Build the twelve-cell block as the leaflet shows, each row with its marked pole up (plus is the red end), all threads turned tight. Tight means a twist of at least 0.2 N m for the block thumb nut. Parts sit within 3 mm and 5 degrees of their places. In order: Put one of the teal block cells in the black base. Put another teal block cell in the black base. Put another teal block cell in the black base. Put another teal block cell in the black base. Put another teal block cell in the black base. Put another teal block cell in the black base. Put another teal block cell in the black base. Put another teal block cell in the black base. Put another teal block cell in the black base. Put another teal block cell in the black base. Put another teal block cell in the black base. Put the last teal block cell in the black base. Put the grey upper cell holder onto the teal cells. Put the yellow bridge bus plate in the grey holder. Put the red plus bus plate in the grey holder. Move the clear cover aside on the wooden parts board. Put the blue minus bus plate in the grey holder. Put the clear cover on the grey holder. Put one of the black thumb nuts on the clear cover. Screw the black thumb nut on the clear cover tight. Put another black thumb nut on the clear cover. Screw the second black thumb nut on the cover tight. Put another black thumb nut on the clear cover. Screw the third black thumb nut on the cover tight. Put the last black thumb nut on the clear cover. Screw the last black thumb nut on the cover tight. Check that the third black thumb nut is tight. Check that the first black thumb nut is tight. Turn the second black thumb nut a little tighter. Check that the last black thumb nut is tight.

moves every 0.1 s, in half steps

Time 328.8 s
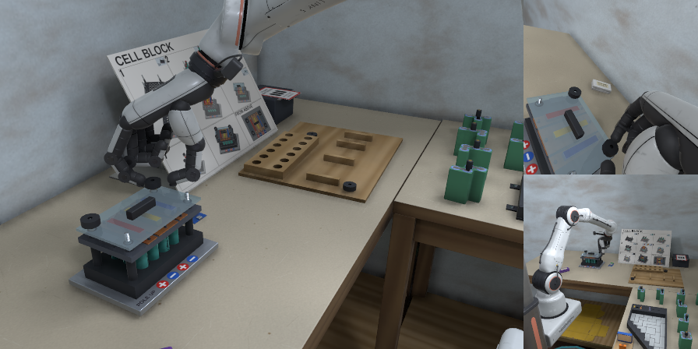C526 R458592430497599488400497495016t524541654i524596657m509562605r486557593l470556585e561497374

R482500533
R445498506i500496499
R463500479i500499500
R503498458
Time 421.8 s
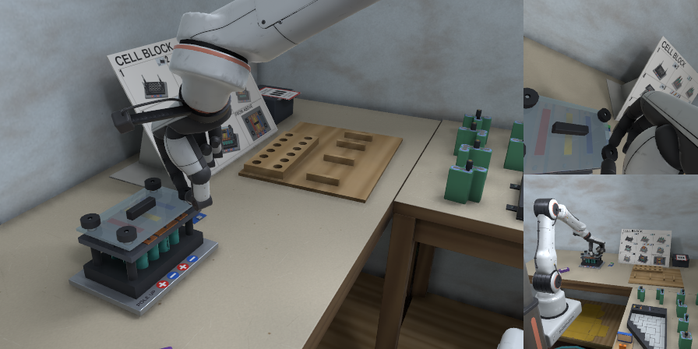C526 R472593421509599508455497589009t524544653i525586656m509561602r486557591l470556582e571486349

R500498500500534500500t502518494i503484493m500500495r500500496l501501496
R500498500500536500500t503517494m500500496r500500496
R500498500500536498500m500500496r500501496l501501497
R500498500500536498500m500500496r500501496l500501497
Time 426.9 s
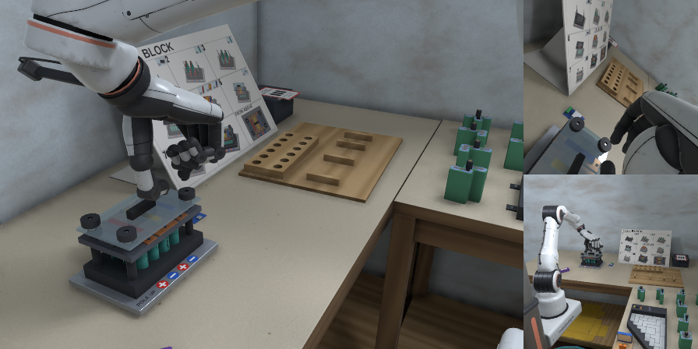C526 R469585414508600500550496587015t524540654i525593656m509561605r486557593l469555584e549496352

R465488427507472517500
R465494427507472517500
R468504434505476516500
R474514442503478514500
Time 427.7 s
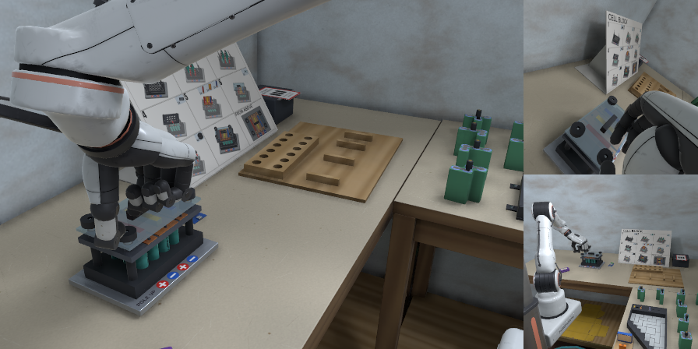C526 R456588391489599507523496597015t524540654i525593656m509561605r486557594l469556584e557491343

R504498502498500500500
hold
hold
R502508500
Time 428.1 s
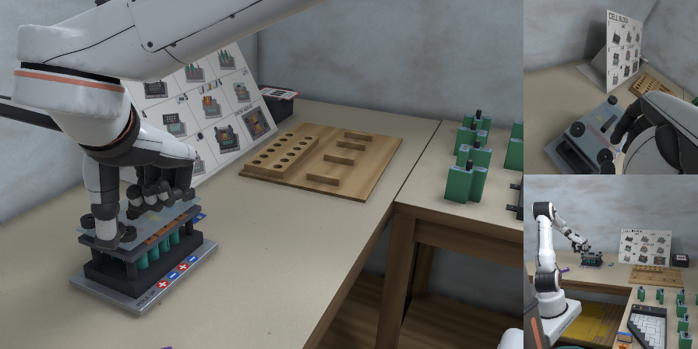C526 R456588391489599506523497597015t524540654i525593656m509561605r486557594l469556584e557491343

R500516502
R500520502
R502516500
R504510500
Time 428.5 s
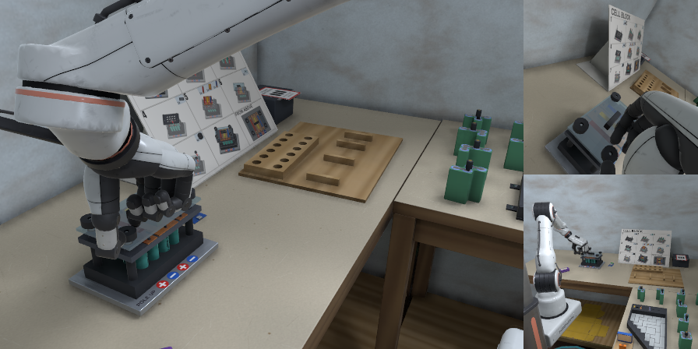C526 R456593392489599506523497597015t524540654i525593656m509561605r486557594l469556584e555492343

hold
hold
R502496500
Rt500502500i500498500
Rt500505500i500496500
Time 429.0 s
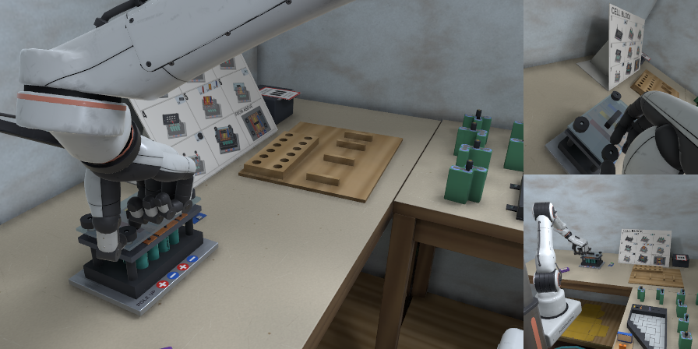C526 R456593392489599506523497597014t524541654i525592656m509561605r486557594l469556584e555492343

R500498502i500496500
Rt500499500i500495500
Ri501495500
R504498500500506500500i500499500
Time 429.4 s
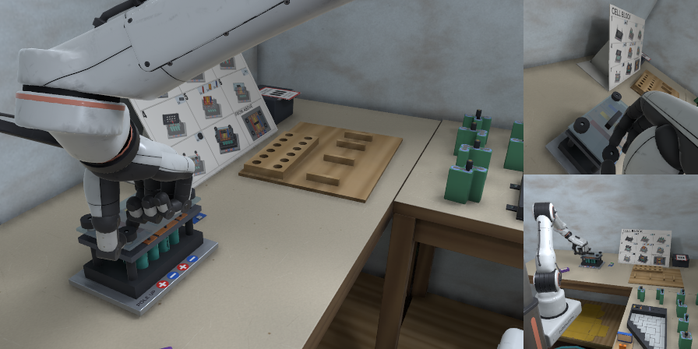C526 R455593392489599506524497597012t524541654i525587657m509561605r486557594l469556584e555492343

R502498498500512500500t501506498i501495497m500500498r500500498l501500499
R502500498500514500500t502513495i502489494m500500496r500500496l501501496
R502500500500514500500t502517494i503484492m500500495r500500496
R502498500500514500500m500500495r500500496l501501496
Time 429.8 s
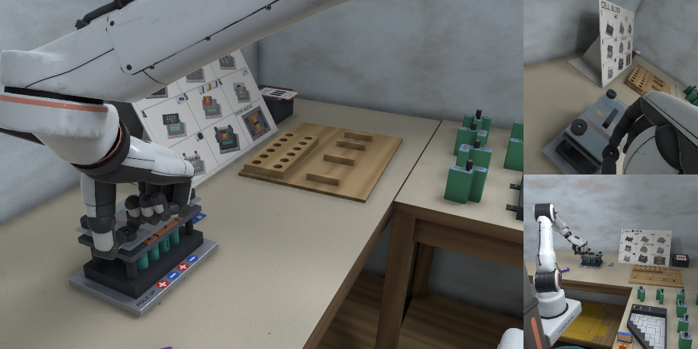C526 R455593392490599507534496594008t524544653i526586655m509562600r486557590l470556581e552493343

R502498500500514500500t503517494i503484493m500500495r500500496l501501497
R502498500500514500500m500500496r500501496l501501497
R502498500500514500500m500500496r500501496l500501497
R502498500500514500500t503517493i502484492m500500496r500501496l500501497
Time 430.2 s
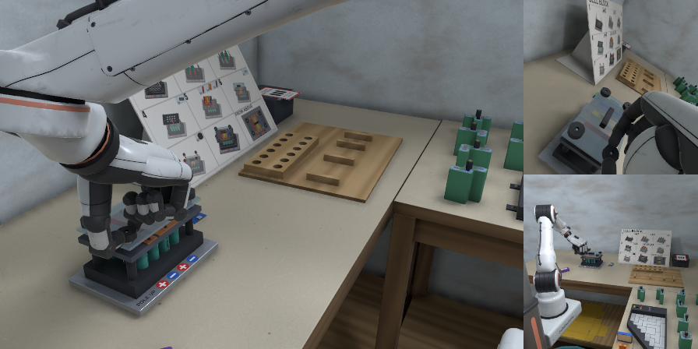C526 R455593392491599508544496590008t524545654i526586656m509562595r486558585l470558576e549495344

R502500500500514500500m500500496r499501496l500501497
R502500500500516500500m500501496r499501496l500501497
R502498500500516500500
R502500500500514500500m500502498r500502498l500501498
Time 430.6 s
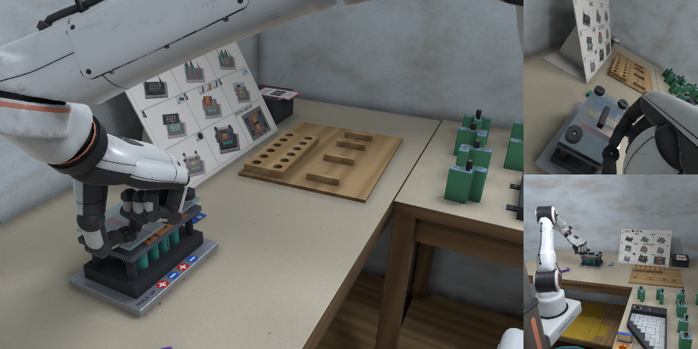C526 R455593392492599510554496584009t523545654i525586656m509563590r486559580l469559573e545497344

R502500500500514500500
R504500500500514500500
R504500500498514500500
R502500500498516500500
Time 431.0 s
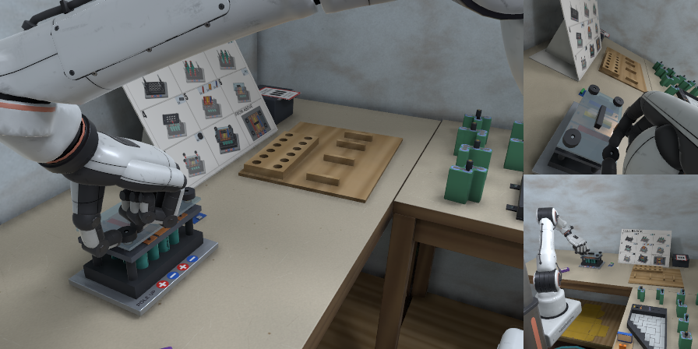C526 R455593392493599510562496578009t523545654i525586656m509564589r486560580l469560572e542500345

R502500500500516500500
R502500500500514500500
R504500500500514500500
hold
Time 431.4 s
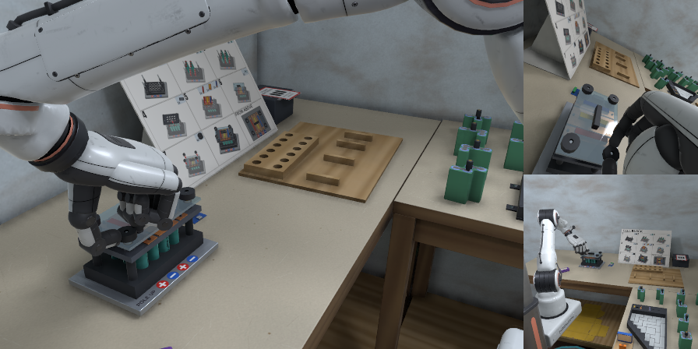C526 R455593392494599511570496571009t522545654i525586656m509564589r486560580l469560572e539502345

hold
R504500500500508502500
R502498500500514502500
R502498500500516500500
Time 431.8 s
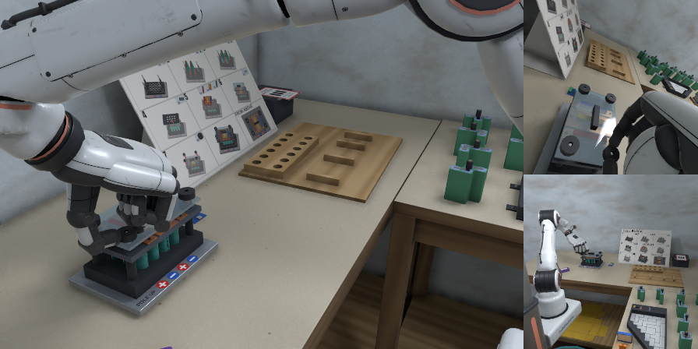C526 R455593392495599512574496567009t521545654i525586656m509564589r486560580l469560572e537503346

R504500498500516500500
R504500498500516500500
R504500498498516500500
R504500500498512500500
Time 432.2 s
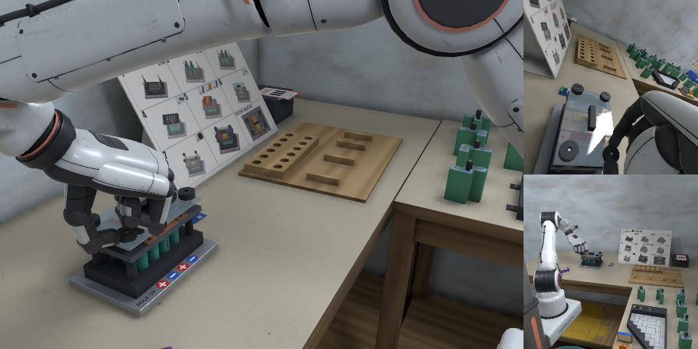C526 R455593392496599512581496558009t520545654i525586656m509564589r486560580l469560572e534506347

R504500500500508500500t508517493r499501499
R502498500500500500500
hold
hold
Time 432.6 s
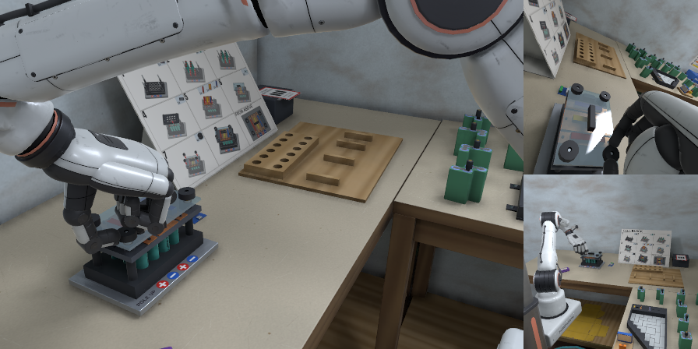C526 R455593391496599511581496558009t520545654i525586656m509564589r485561579l469560572e534507347

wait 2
Rt507514495i503487494
Rt503505498i501495498
Rt500499500i499500500
Ri499501500
Rt500498500i499502500
Rt501498500i500502500
Rt500496500i499503499
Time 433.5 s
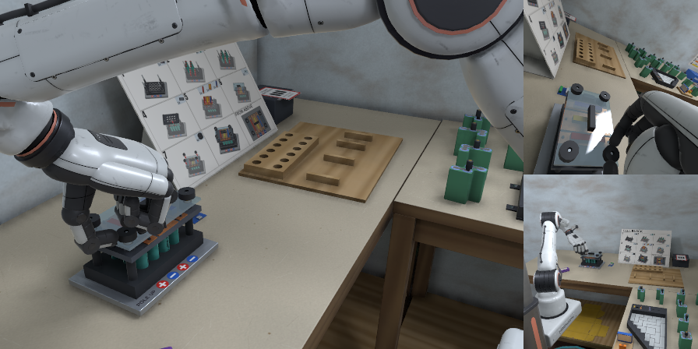C526 R455593391496599511581496558013t520542654i525589657m509564589r485561579l469560572e534507347

R504498500i500503499
Rt500499500m500500501r500500501l500500501
Rt502501500i499502500m500499507r501499502l499499502
Rt503501501m500497510r501497509l500497507
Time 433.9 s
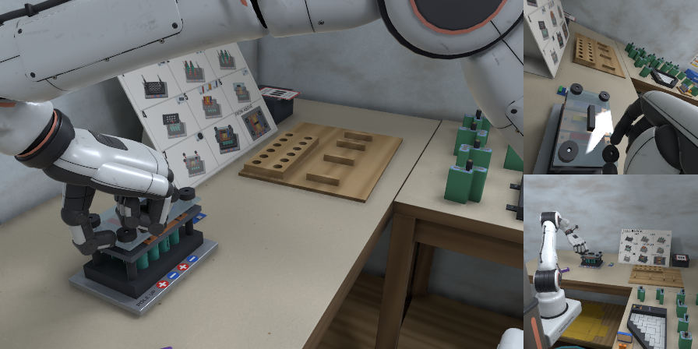C526 R455593391496599511582496558017t520540654i524592656m509563592r486560580l468560573e534507347

Rt503500501i500501501m500498511r501498506l501496509
Rm500500508r500496506l501499505
Rm500501505r500498505l501500502
Rt501500500l501500502
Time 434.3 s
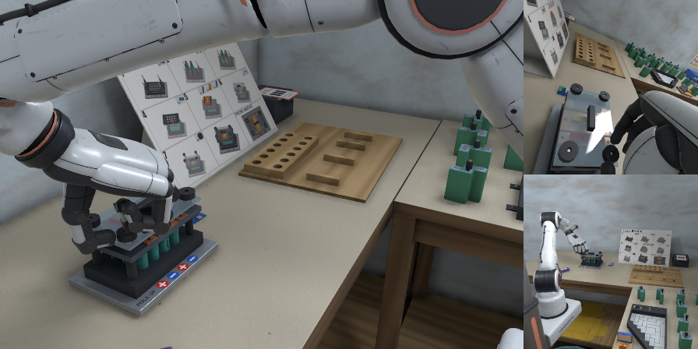C526 R455593391496599511582496558017t523540655i524593657m509562604r486556589l469557580e534507347

Rm500500502
R502496500r499501502l500500502
R502482502500498500500r499501502l501500502
R500466502500494500500r500501502
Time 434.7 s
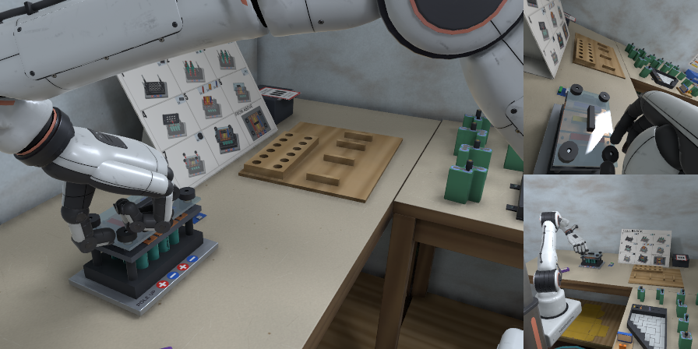C526 R455592392496599511581496558017t524540655i524593657m509562605r486557592l469556583e534506347

R498464504500488502500l501499501
R494474506500482502500
R491482507500478500500
R489486507500474500500
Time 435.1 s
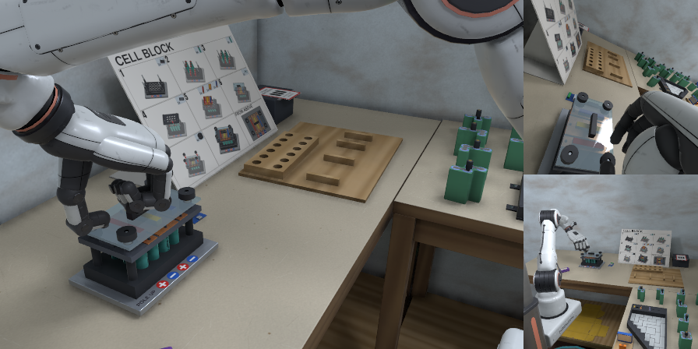C526 R454586393495599511573497568017t524540655i524593657m509562605r486557594l470555584e537504346

R487488509502470500500
R487488509502468500500
R485488511500466502500
R485490511500464502500
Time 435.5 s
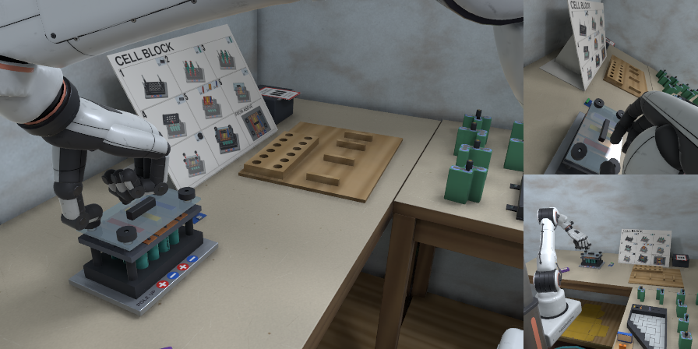C526 R450584395493599509554496584017t524540655i524593657m509562605r486557594l470555584e542500346

R485492513500466502500
R485494511500466502500
R485496511502466502500
R487496511502466502500
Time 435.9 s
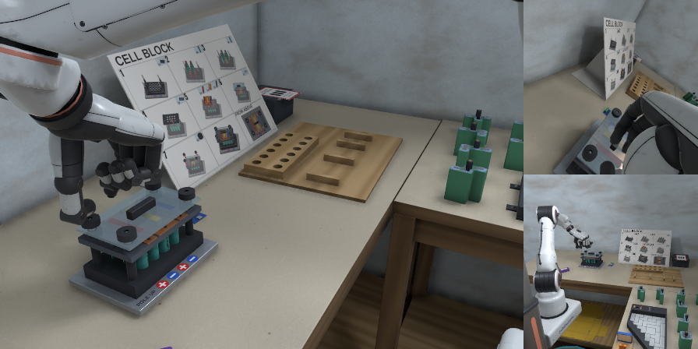C526 R446583397490599507530497595017t524540655i524593657m509562605r486557594l470555584e547497345

R489496511500470502500
R491498511500474502500
R493502508500478502500
R494502506500480502500
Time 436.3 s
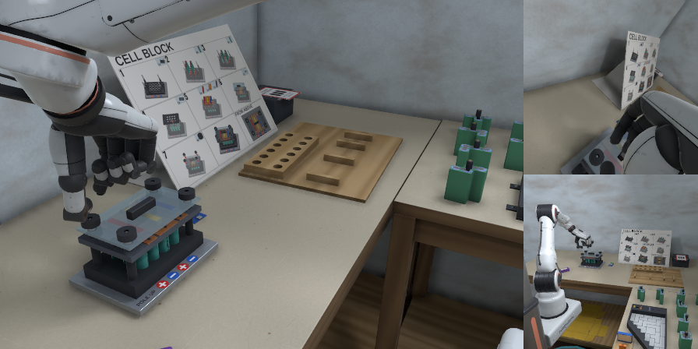C526 R443583399489599504510497599017t524540655i524593657m509562605r486557594l470555584e550494346

R494504506500482502500
R493508508502484502500
R496518506502486500500
R498524504500490500500
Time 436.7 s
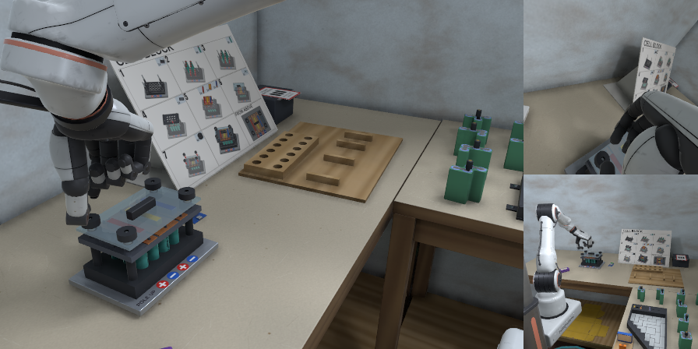C526 R441586400489599503497496600017t524540655i524593657m509562605r486557594l470555584e552494347

R500518502
hold
R504498500500500502500
hold
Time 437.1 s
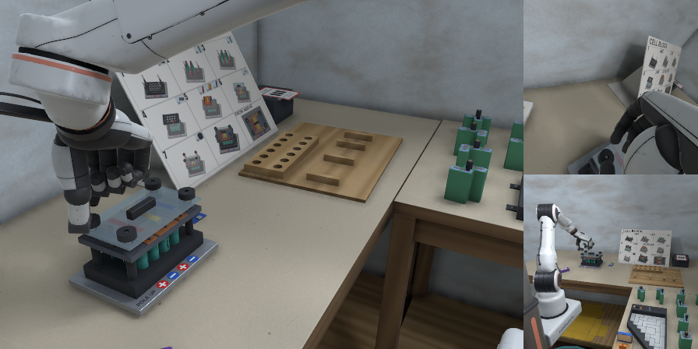C526 R441589400488599503495497600017t524540655i524593657m509562605r486557594l470555584e552494347

R502498500
hold
R502506500
R504514500
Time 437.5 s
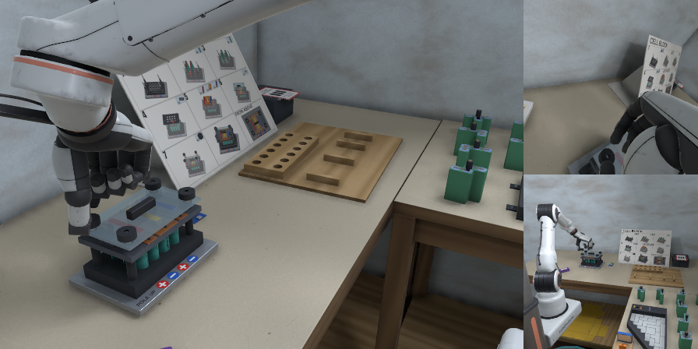C526 R440590400488599503495497600017t524540655i524593657m509562605r486557594l470555584e551494347

R504520500
R502518500
R502510500
hold
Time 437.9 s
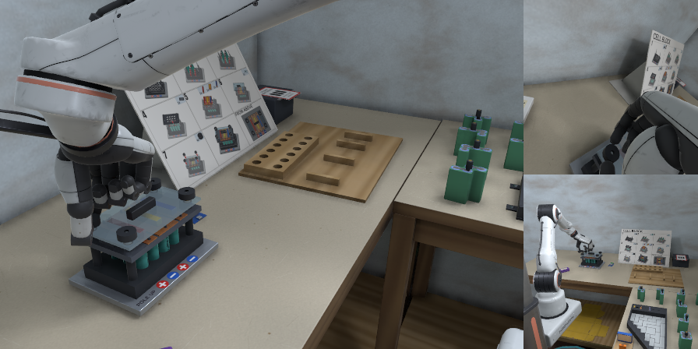C526 R440593400488599503495497600017t524540655i524593657m509562605r486557594l470555584e550495347

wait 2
Rt500502500i500497500
Rt500505500i500494500
hold
Ri501494500
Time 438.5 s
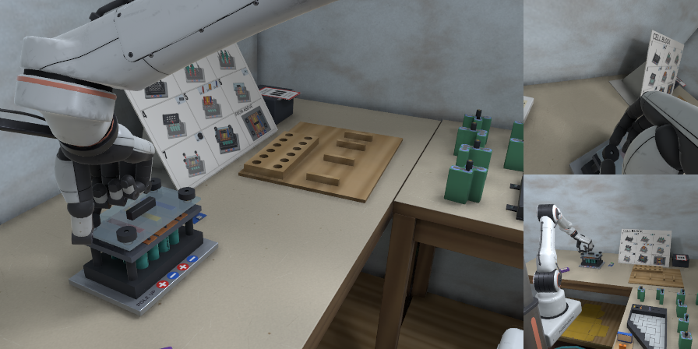C526 R440593400488599503495497600011t524543655i525589657m509562605r486557594l470555584e550495347

Rt500498500i501494500
Rt501503498i501494497m500500498r500500499l500500499
Rt501511495i502489493m500500495r500500496l500500496
Rt502518492i503484490l501500496
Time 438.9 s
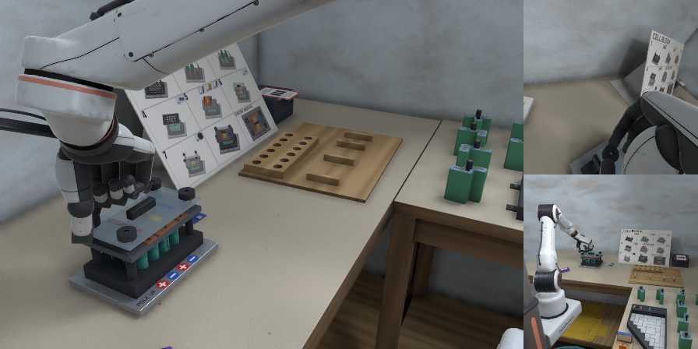C526 R440593400488599503495497600009t524543654i525586657m509562603r486557592l470556583e550495347

Ri503485492m500500495r500500496l501501496
Rt502518493i503483492m500500495r499500496l501501496
Rr499500496
R502496500500504500500m500500496r500501496l500501497
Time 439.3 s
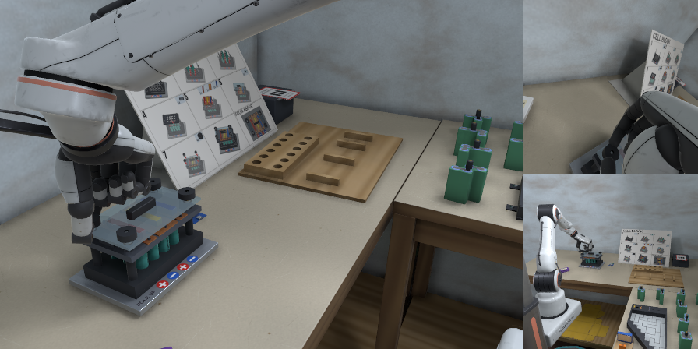C526 R441593400488599503495497600008t525545654i525586656m509562597r486557586l470557578e550495347

R502496500500512500500m500500496r500501496l500501497
R502496500500514500500
R502496500500514500500m500501496r500501496l500501497
R502496500500514500500
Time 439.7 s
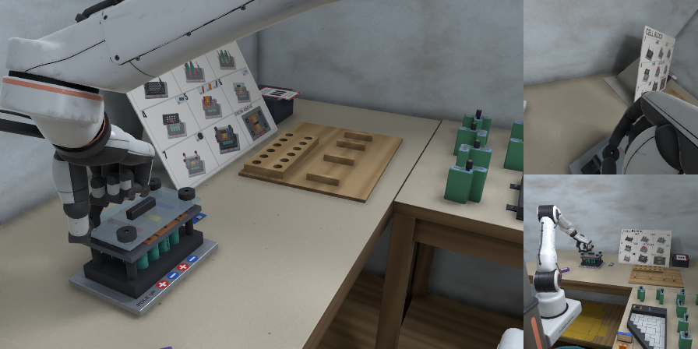C526 R440593400489599504505497600008t523545654i525585657m509562592r486558582l469558574e548496347

R502498500500514500500
R504498500500514500500m500501498r499502499l500501499
R504496500500516500500
R502496500500516500500
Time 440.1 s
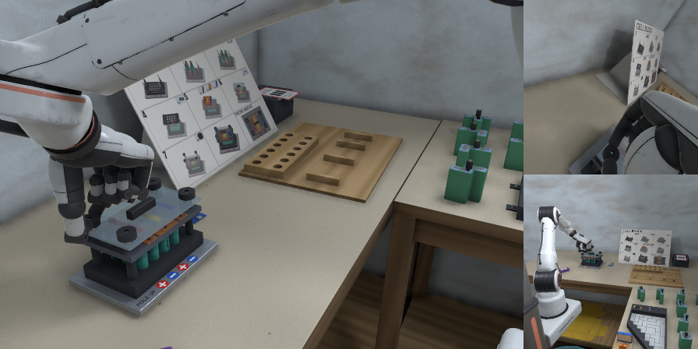C526 R440593400489599505514497599009t522545654i525585657m509563589r486559580l469559572e545498347

R504498500500514500500r500502499
R504498500500510500500
R504498500500508500500
R504498500500506500500
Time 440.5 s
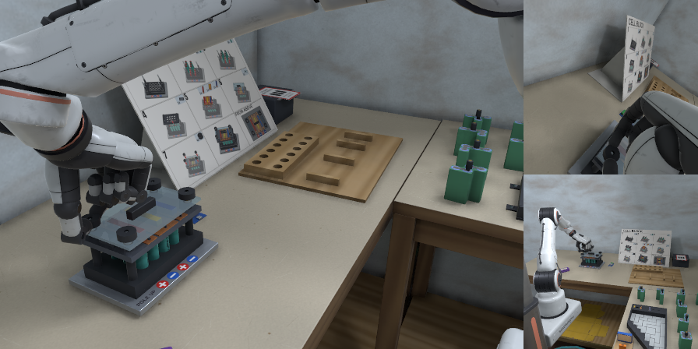C526 R440593400489599506523496597009t521545654i525585657m509564589r486561579l469559572e542500347

R504498500500506500500
R504498500500506500500
R502498500500500500500t507517493
hold
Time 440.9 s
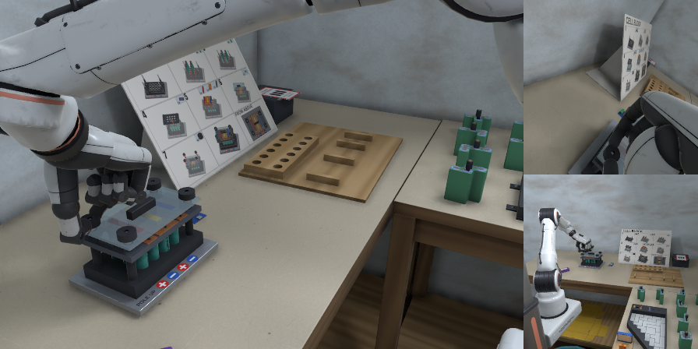C526 R440593400490599507525496597008t520545654i525585657m509564589r486561579l469559572e541500347

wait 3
Rt506514495i502486494
Rt502505498i501495498
Rt500499500i500501500
R504498500t500499500
Rt501499500i500501500
Rt501498500i500502500
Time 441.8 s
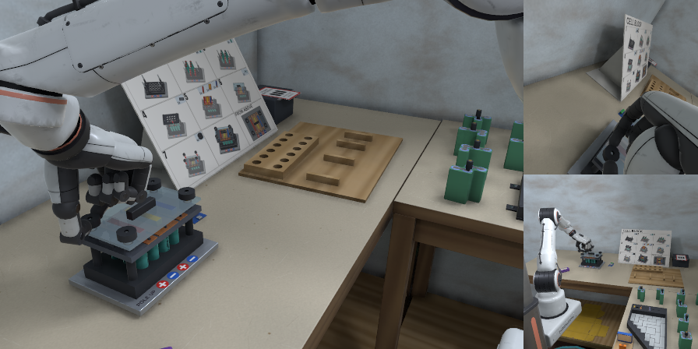C526 R440593400490599507525496597012t520542654i525588657m509564589r486561579l469559572e542500347

Rt501495501i499505499m500499502r500499501l500499501
Rt502495501i499506499m500499508r500498506l501498505
Rt502498500m500499508r500498505l500498504
Rt502502500i500501500m500500509r500498508l501498507
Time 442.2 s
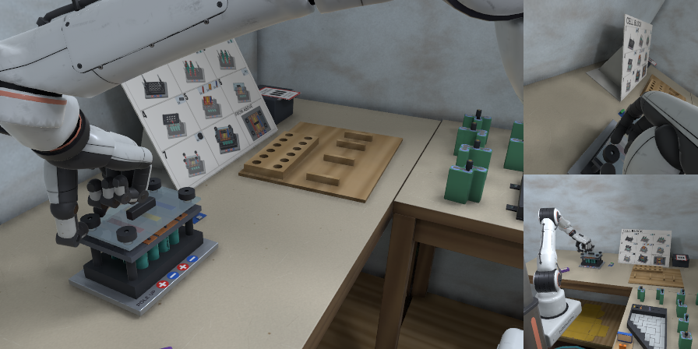C526 R440593400490599507525496597019t522538655i524593656m509562596r486559584l469557576e542500347

Rt502502500m499500508r500500506
Rm499499507r500500505l501500504
Rr500500503l501500502
Rm500500502r500500503l500500502
Rr500499502l500500502
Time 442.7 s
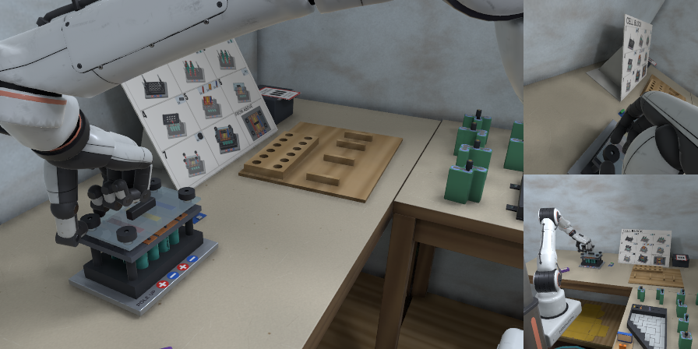C526 R440593400490599507525496597016t524540655i524593656m509561605r486558592l469556583e542500347

Rr500499502l500500502
R502496500
R504482502l501499501
R506466506
R518458529500504500500
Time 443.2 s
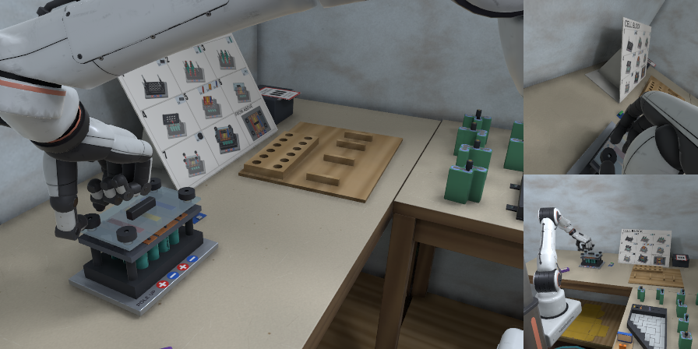C526 R441590401490599507525496597016t524540655i524593656m509562605r486557594l470555584e543499347

R534458556500508500500
R547468579500510502500
R554480590500512502500
R554496588500512500500
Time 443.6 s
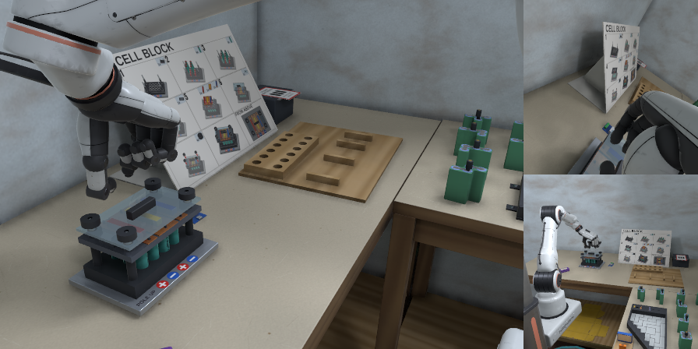C526 R449583416489599507532497595016t524540655i524593656m509562605r486557594l470555584e548497352

R549508579500512498500
R534522556500510498500
R516528527502504500500
R506522506
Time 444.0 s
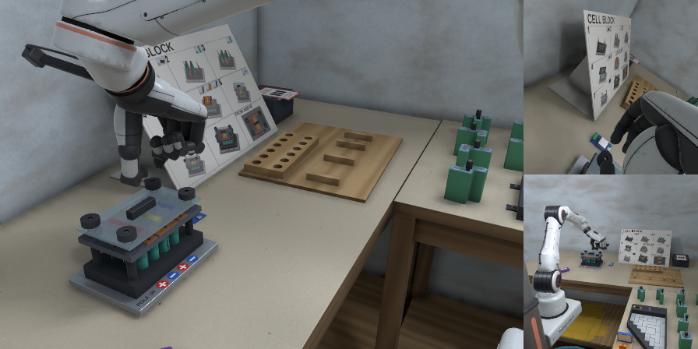C526 R457588429490599507538497593016t524540655i524593656m509562605r486557594l470555584e548497356

hold
hold
R504498500
hold
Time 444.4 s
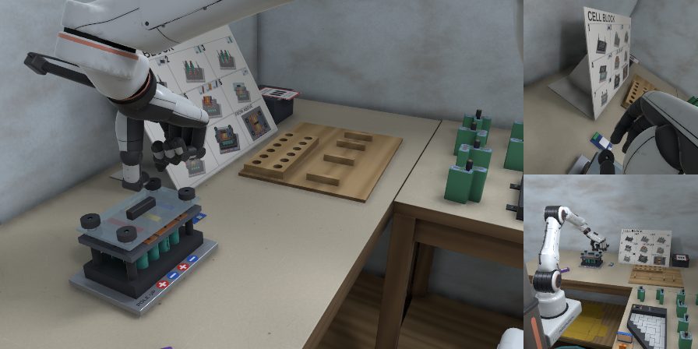C526 R457589429490599508538496593016t524540655i524593656m509562605r486557594l470555584e548497356

R502506500
R504516498
R504520498
R502516498
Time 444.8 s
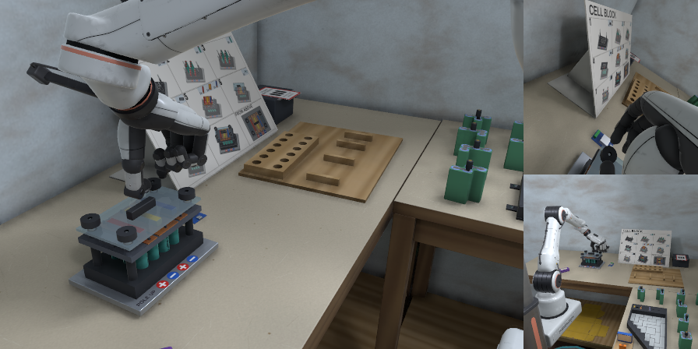C526 R457592429490599508538496593016t524540655i524593656m509562605r486557594l470555584e548498356

R502508500
R502502500
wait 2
Rt500505500i500495500
hold
